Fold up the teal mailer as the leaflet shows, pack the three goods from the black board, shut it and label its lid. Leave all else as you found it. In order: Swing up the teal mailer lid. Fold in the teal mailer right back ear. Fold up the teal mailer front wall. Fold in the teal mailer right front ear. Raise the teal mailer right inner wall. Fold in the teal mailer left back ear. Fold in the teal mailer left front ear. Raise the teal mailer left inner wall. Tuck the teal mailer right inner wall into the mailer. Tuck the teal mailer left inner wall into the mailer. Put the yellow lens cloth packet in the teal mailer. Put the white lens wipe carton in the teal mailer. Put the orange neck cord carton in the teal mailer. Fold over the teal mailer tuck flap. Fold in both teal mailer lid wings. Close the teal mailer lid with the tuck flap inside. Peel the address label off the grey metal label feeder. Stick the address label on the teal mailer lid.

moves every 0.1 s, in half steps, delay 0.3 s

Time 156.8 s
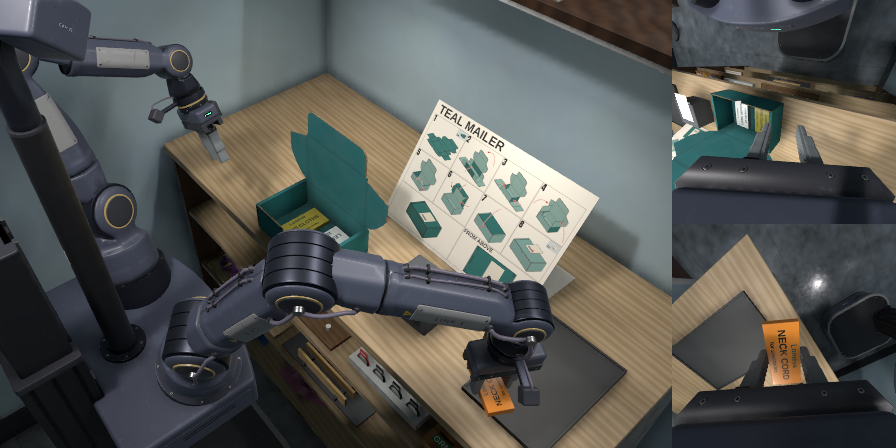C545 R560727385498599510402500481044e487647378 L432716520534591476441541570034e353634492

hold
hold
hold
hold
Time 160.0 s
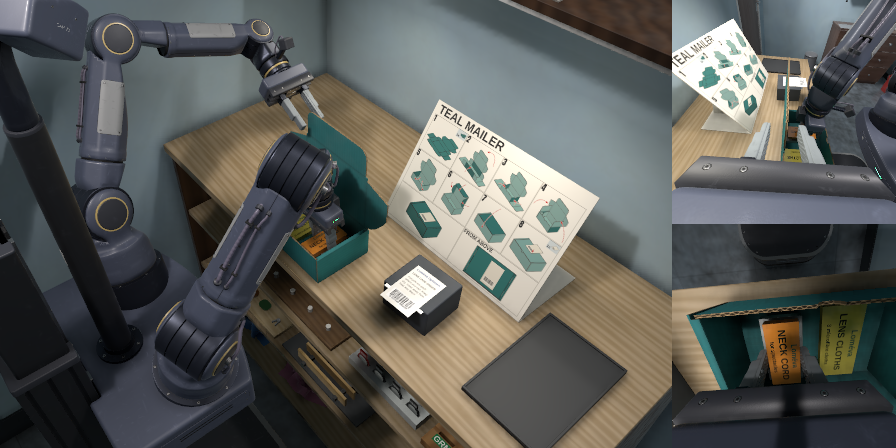C545 R492753493508599506436500577044e483646428 L486698529555550433423501436038e388648530

hold
hold
L498498497
hold
R501498497
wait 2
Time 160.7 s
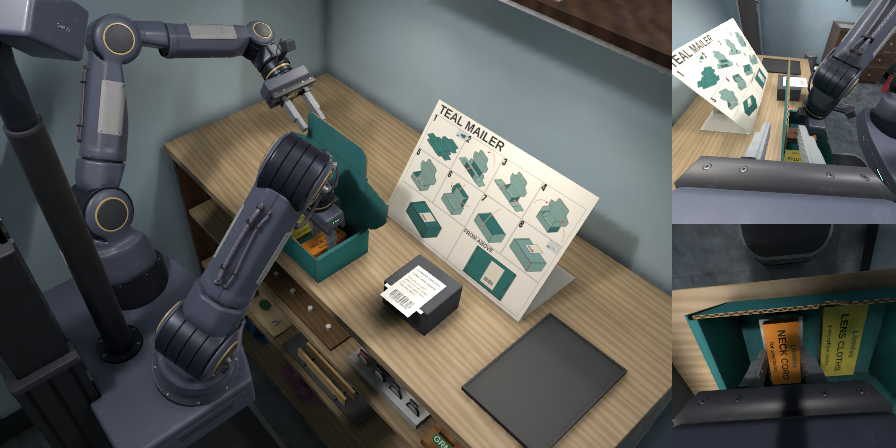C545 R492753493508599507436500577044e483646428 L486698528555550433423501436038e388648530

hold
R499502498
R499504498
hold
hold
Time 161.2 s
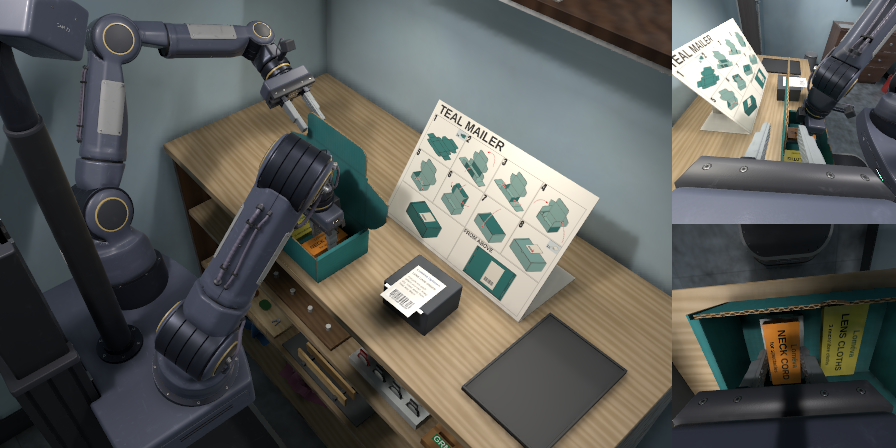C545 R492753493508599507436500577044e483646428 L486698528555550433423501436038e388648530

R499498498
hold
hold
hold
R499500498500500500511 L499498498500500500462
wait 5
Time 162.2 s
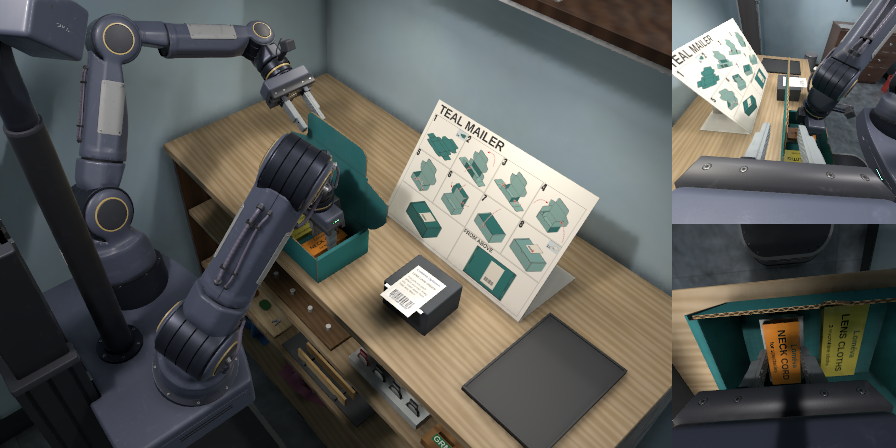C545 R492753493508599506436500577044e483646428 L486698529555550433423500436038e388648530

hold
hold
hold
R501498497
